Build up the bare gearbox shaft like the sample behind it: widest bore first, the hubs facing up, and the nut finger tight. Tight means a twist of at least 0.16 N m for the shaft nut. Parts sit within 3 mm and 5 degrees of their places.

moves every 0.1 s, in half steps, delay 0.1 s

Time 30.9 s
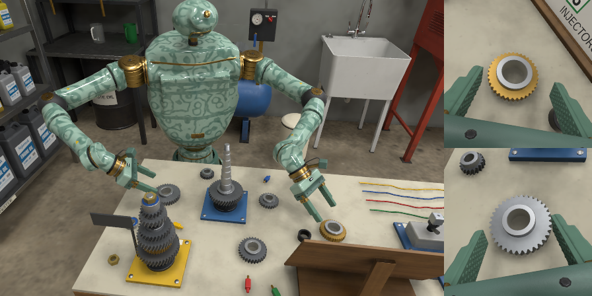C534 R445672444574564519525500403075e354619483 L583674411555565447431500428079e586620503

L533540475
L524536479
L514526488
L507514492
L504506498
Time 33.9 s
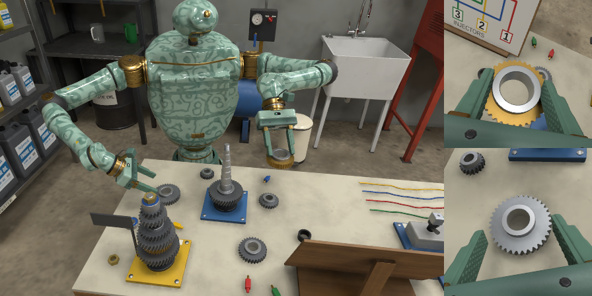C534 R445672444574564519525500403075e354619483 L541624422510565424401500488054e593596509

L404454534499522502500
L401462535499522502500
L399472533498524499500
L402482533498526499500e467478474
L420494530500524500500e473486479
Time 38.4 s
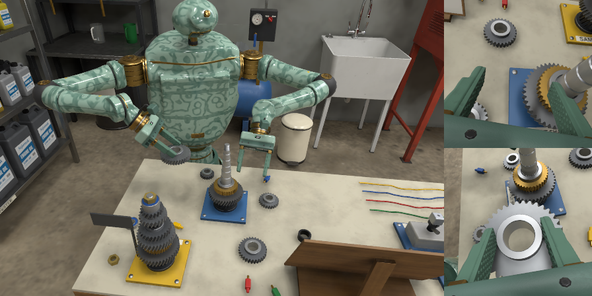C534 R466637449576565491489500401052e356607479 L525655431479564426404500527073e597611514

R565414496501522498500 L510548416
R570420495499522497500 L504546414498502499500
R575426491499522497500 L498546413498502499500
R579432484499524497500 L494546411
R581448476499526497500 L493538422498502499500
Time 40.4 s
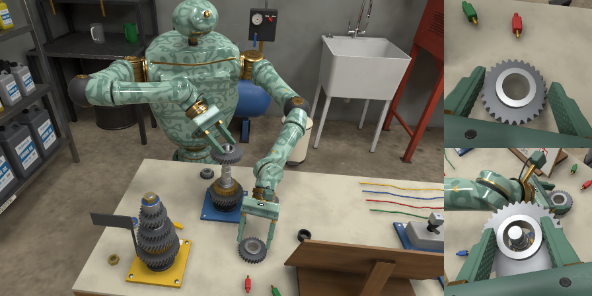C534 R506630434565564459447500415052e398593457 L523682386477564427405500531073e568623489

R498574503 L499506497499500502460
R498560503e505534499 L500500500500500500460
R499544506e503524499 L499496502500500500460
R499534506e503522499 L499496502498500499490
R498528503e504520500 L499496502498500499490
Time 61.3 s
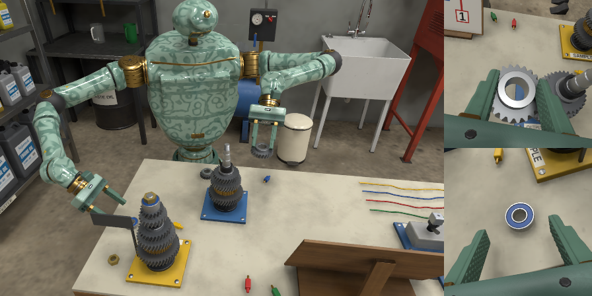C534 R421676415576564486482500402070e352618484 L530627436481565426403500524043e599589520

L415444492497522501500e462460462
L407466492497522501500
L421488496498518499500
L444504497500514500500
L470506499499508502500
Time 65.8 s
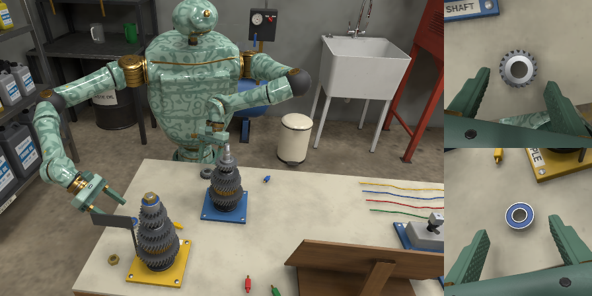C534 R421676415576564486482500402070e352617484 L488676477484594469412500547064e564596486

L493516491503500499500
L489532484
L489538484
L493536489
L496526495
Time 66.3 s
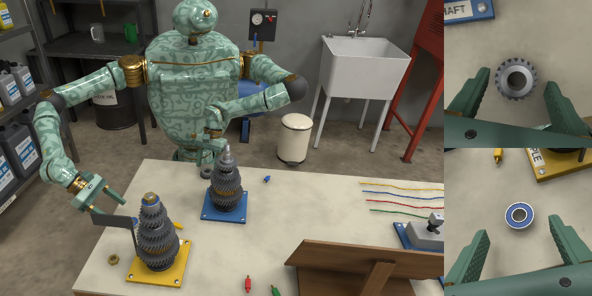C534 R421676415576564486482500402070e352617484 L485682474484594471412500547064e561601484

L498514499
hold
L500500500
hold
L500498500500500500460
L500498500500500500460
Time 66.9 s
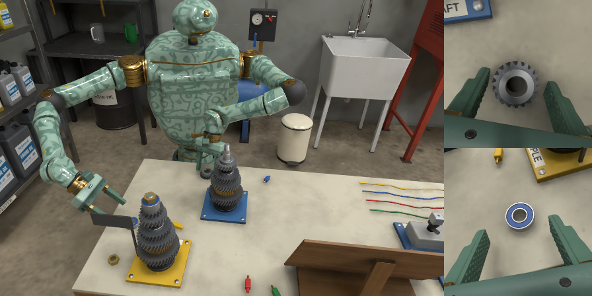C534 R421676415576564486482500402070e352617484 L485685474484594470412500547064e561604484

L500500500500500500460
L500500500500500500490
L500490504500500500490
L496474511500500500490
L494448515
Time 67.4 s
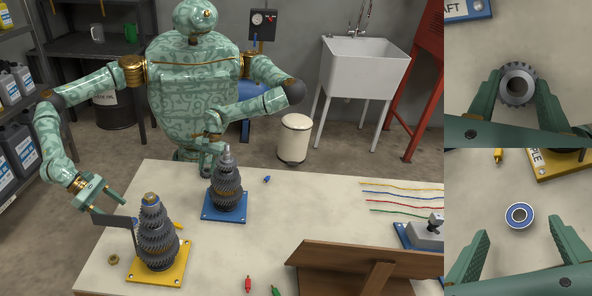C534 R421676415576564486482500402070e352617484 L485684474484594471412500547039e561604484

L495420513
L500404504
L504400493
L506402482
L510404476498498499500
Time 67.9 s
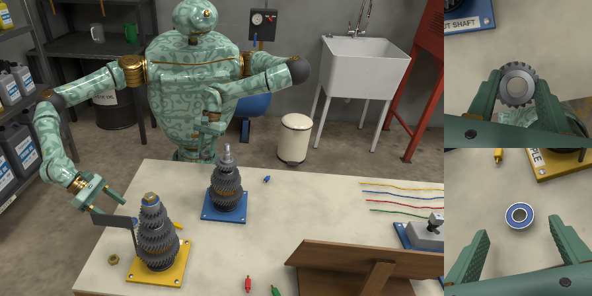C534 R421676415576564486482500402070e352617484 L485662475484594471412500547039e562587487

L513406470
L514408464
L516410456
L519414451
L522418446
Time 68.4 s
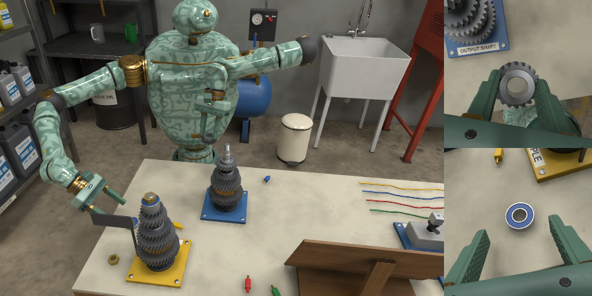C534 R421676415576564486482500402070e352617484 L489637465485594470411500546039e567573495

L524424440
L527432435499498502500
L530442429
L532456422
L534470415
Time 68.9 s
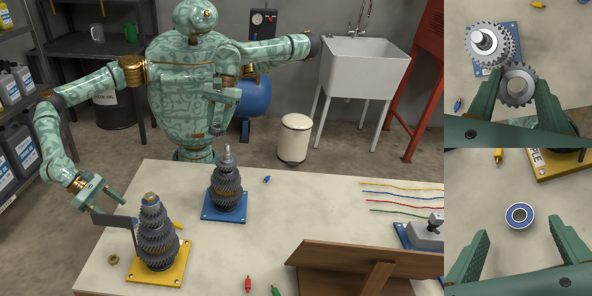C534 R421676415576564486482500402070e352617484 L496619447484594470411499546039e570570498

L532486422
L526500441498498499500
L517504463
hold
hold
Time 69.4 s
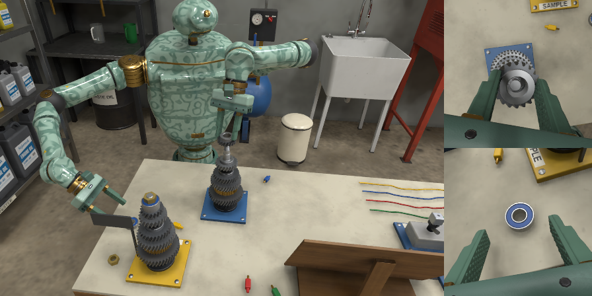C534 R421676415575564486482500402070e352617484 L503617431485594470411500545039e567574494

hold
hold
R525516496 L501506505
R549532492 L501516510
R549538492 L502536508e509510501
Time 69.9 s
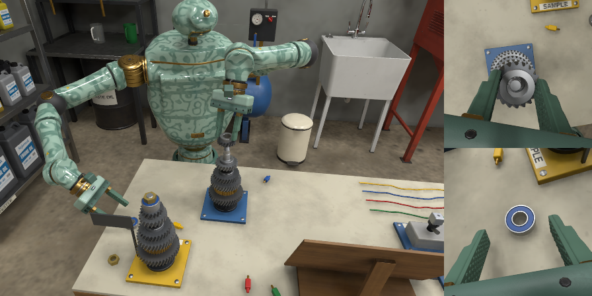C534 R425679414576564487482500402070e353618483 L503618432485594470411500545039e568575494

R533536496 L501550505
R517526498e514508488 L500544504
R510512499499500502460 L499532502
R504504500497500501460 L501526503
R502502501500500500460 L501524503
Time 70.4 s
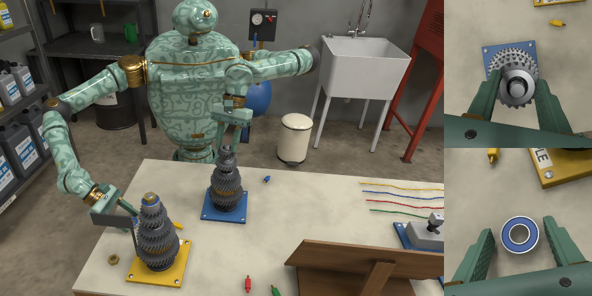C534 R432686413575564486482500402044e359622479 L503629432485594470411500545040e570579493

R499500502500500500490 L499518502
R499500502500500500490 L499512502
R499500502500500500490
hold
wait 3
L499500502500500500519
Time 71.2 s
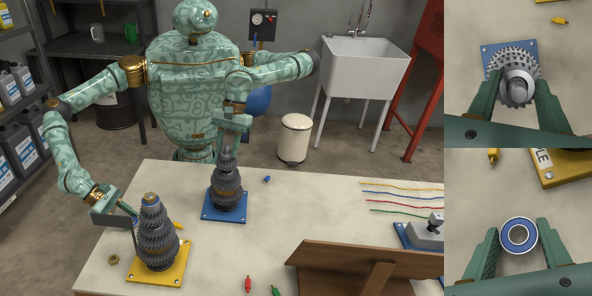C534 R432686413575564486482500402043e359622479 L503633432485594470411500545039e570582493

hold
hold
hold
R502490501 L506490506497498501500
R502472501500498500500 L512470514494496503500
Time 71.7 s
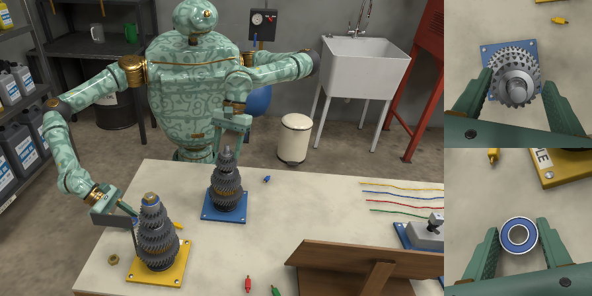C534 R432686413575564486482500402043e359622479 L503633433485594470410500545058e570582493

R510444503500494500500 L529456526490492506500
R519418507500492500500 L548456537487488506500
R531404511500490500500 L563464542484488507500
R541406513500490500500 L572476543484488507500
R549410515501490498500 L575488542485488505500e571510577
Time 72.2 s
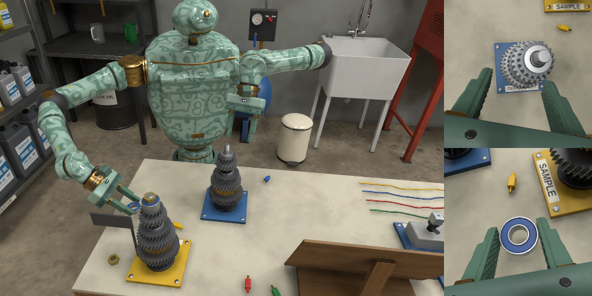C534 R437667414576565491489500401043e357615478 L515623441483589457407500536058e583579504

R555414516501490498500 L579498539485488505500
R559418518500490500500 L579504539485488505500
R565422520500490500500e521464480 L579510539485488505500
R570426523498490499500 L570512534486488504500
R573430522498492499500 L555510528487488502500
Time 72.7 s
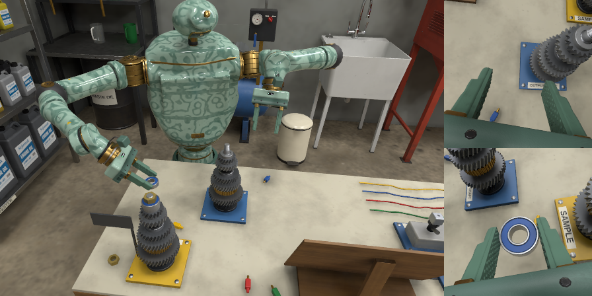C534 R453645419576565498498500400043e361606474 L537624451484580442403499525058e601586526

R575432523501492498500 L533506519490492501500
R576436524501490498500 L514502508
R578440525501490498500
R581444524498490499500
R584448526498490499500
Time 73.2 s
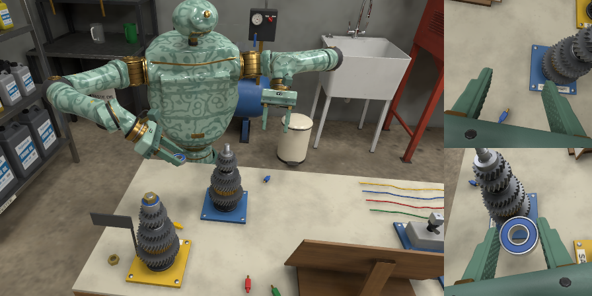C534 R473628426576564505507500400043e372598466 L543625454487577437402500521058e605592536

R587454530500490500500e564468475
R589462529501490498500e570472476
R591470530499488497500
R582482527498488499500 L499500502
R564494521500490500500
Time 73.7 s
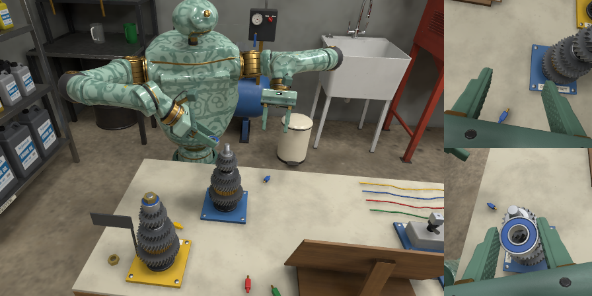C534 R498618433575564513517500402043e390591459 L543625454487577437402500521058e605591536

R539500513498494499500
R515500506
hold
hold
hold
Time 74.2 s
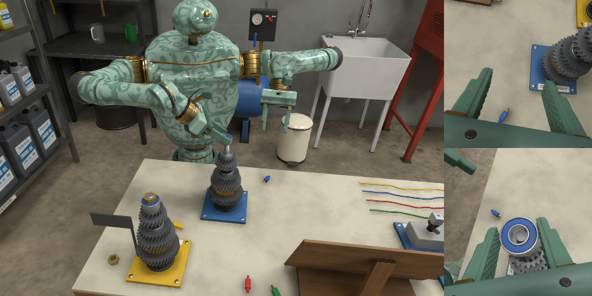C534 R505618436575564516521499402043e399591457 L543625454487577437402500521058e605591536

hold
hold
R498500499
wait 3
R507506504
R513516505502498501500
R510522503
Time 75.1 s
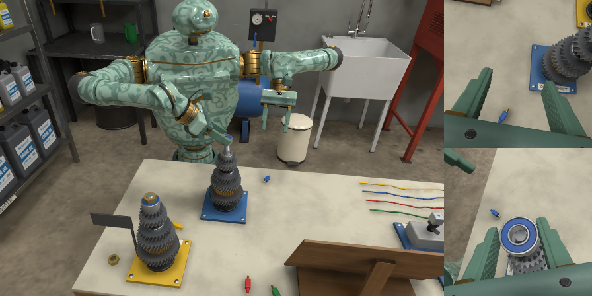C534 R505619435575564516521499402043e399591457 L543625454487577437402500521058e605591536

R503526502
R499528502
R499528502
R500524500
R500518500
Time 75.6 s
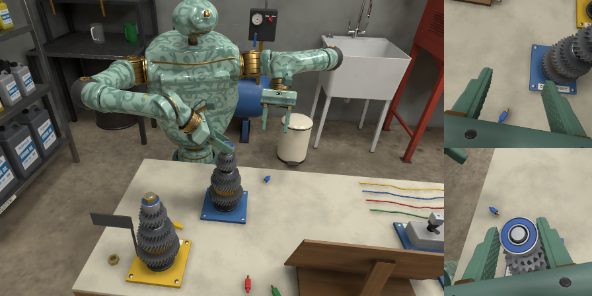C534 R506627436574565517522500402043e400595456 L543625454487577437402500521058e605591536

R499510502
hold
hold
R499500502500500500519
hold
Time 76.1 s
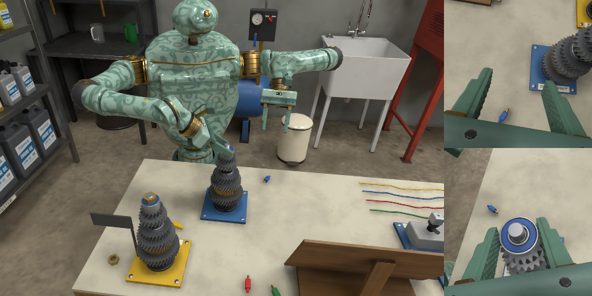C534 R506629436575565517522500402043e400597456 L543625454487577437402500521058e605591536

R500500500
hold
R489496498501506498500
R468492495500514496500
R440492488500520496500
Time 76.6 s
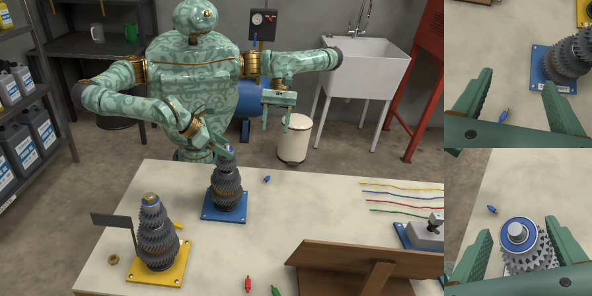C534 R506629435575564516520500402062e399597456 L543625454487577437402500521058e605591536

R417502484500522496500
R407512480500522496493e409506532
R405520479500520496500e413510537
R405526479500518496500e421518539
R406532478500518496500e426522543
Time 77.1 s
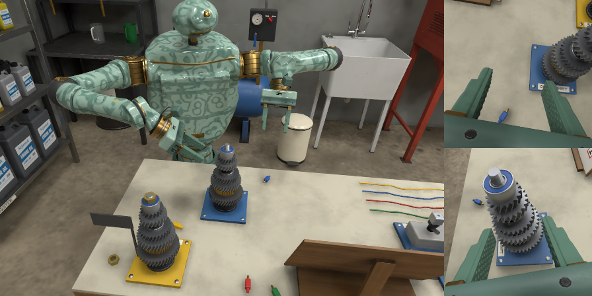C534 R484631431580561500500500400055e377598464 L543625454487577437402500521058e605591536

R407534478500518496500
R408536476499516497500
R410538475499516497500
R412540472501516498500
R413542470501516498500
